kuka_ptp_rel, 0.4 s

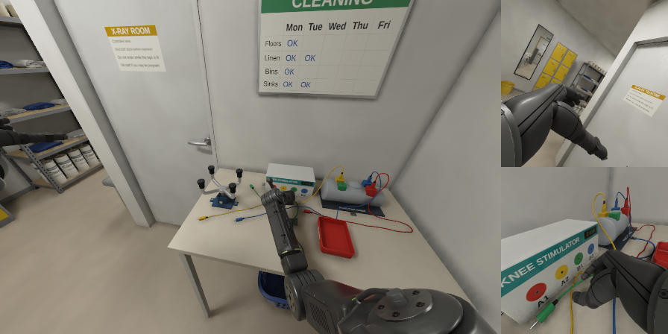R joints 25 6 15 81 -43 -70 111, 593 -468 45, 67 -24 -71, -34 -94 0, 14, tips 13 21 104, 13 58 105, 5 37 63, -8 34 55, -18 33 50. L joints 121 55 -101 125 23 -76 161, 579 176 493, 86 -48 -18, -51 -83 -23, 81, tips 13 10 103, 18 -89 104, 3 -89 105, -11 -90 102, -24 -88 86. Torso joints 774. Base. Head -28 33. Camera 133 -41 605, 74 -39 -55, -47 -88 0

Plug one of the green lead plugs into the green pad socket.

R: PTP_REL {A1 2.69, A2 0.70, A3 -0.28, A4 -5.28, A5 -0.68, A6 1.83, A7 1.83}
R: GRIP(8.0)
R: SET_thumb({thumb_x 0.0, thumb_y 5.6, thumb_z -0.6})
R: SET_index({index_x 0.3, index_y -4.0, index_z -0.6})
L: PTP_REL {A1 -0.03, A2 -0.03, A3 -0.01, A4 -0.07, A5 -0.02, A6 0.04, A7 0.00}
